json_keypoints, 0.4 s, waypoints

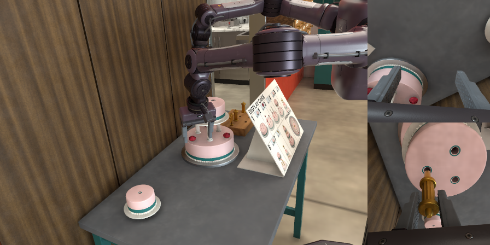R 638 -157 334, 6 25 -97, -97 26 0, 25. L 570 154 239, 13 -23 -97, 87 50 0, 77. Base. Camera 316 1022 696, 30 -86 -40, -95 -28 -10
{"right": {"points": [630.7, -186.7, 449.5, 660.1, -162.8, 333.4, 616.7, -151.1, 333.6]}, "left": {"points": [554.5, 181.3, 354.6, 611.9, 178.3, 238.8, 528.2, 130.2, 238.8]}, "base": [0.0, 0.0, 0.000]}

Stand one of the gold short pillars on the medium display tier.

{"right": {"points": [632.3, -183.9, 440.6, 655.1, -158.2, 324.5, 624.6, -149.9, 324.6]}, "left": {"points": [554.8, 181.6, 354.4, 612.2, 178.6, 238.5, 528.5, 130.5, 238.5]}, "base": [0.0, 0.1, 0.000]}
